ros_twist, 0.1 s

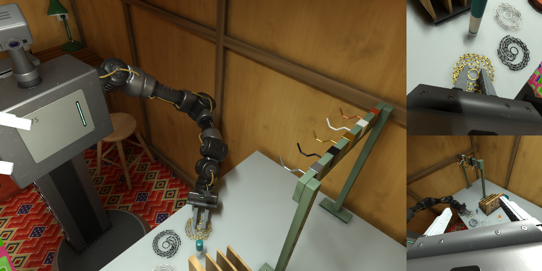R 413 -171 631, 59 69 -43, 77 -64 3, 110. L 532 196 22, 30 -57 -77, -87 -49 2, 26. Base. Camera 922 -248 995, -48 57 -67, 77 64 0

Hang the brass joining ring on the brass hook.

right_twist: {linear: {x: 0.000, y: 0.000, z: 0.000}, angular: {x: 0.00, y: 0.00, z: 0.00}}
right_gripper: {position: 0.110}
left_twist: {linear: {x: 0.024, y: 0.017, z: 0.129}, angular: {x: -0.23, y: 0.30, z: 0.41}}
left_gripper: {position: 0.020}
cmd_vel: {linear: {x: 0.000, y: 0.000}, angular: {z: 0.00}}
